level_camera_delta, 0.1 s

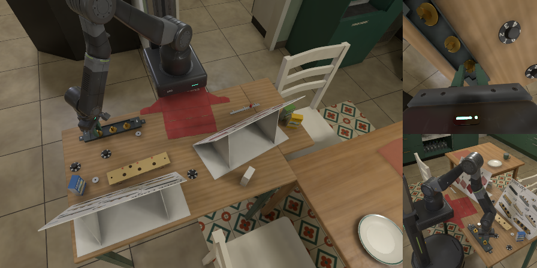R -428 938 600, 0 100 0, -17 0 -99, 24. Base. Camera 1770, 4 84 54, 100 -4 0

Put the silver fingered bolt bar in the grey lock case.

R507477502500497500500 B500500500
